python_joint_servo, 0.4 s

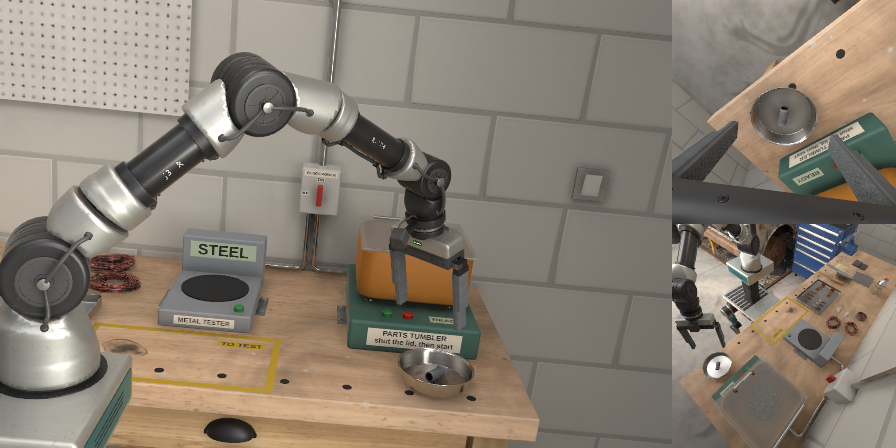R joints 72 42 15 76 -8 48 -13, 346 -576 176, 19 -19 -96, 70 71 0, 125. Torso joints 273. Camera -882 -362 695, 96 -2 -29, 1 -100 10
arm.servo_j([1.249, 0.737, 0.261, 1.333, -0.134, 0.830, -0.219])
arm.gripper.move(0.125)
torso.move(0.273)

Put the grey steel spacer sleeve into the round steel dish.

arm.servo_j([1.250, 0.736, 0.261, 1.331, -0.133, 0.837, -0.220])
arm.gripper.move(0.128)
